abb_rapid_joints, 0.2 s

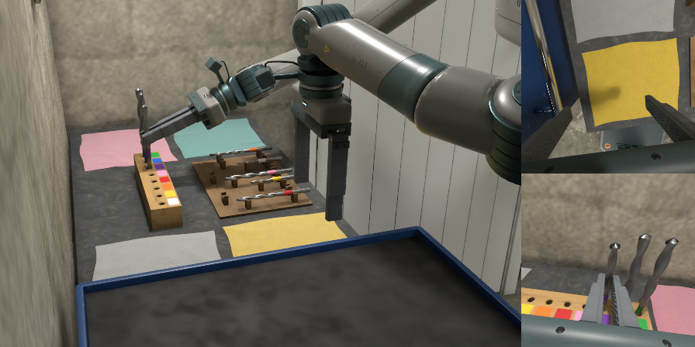R joints 46 25 -64 80 -7 -36 65, 849 -104 919, 90 24 -37, 25 -97 0, 12. L joints 54 47 -60 115 69 -101 74, 531 263 954, 0 0 -100, 25 -97 0, 128. Torso joints 816. Camera 656 1120 1378, -4 -91 -41, -100 4 -1
T_ROB_R: MoveAbsJ [45.8,25.0,-64.3,80.1,-6.5,-36.3,64.9], vmax, fine, tool0;
T_ROB_R: g_MoveTo 12.0;
T_ROB_L: MoveAbsJ [53.8,47.1,-59.9,115.4,68.9,-101.2,74.0], vmax, fine, tool0;
T_ROB_L: g_MoveTo 128.0;
Set_torso [815.6];

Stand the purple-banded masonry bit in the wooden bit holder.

T_ROB_R: MoveAbsJ [45.3,24.6,-64.1,79.1,-7.1,-35.5,65.0], vmax, fine, tool0;
T_ROB_R: g_MoveTo 0.0;
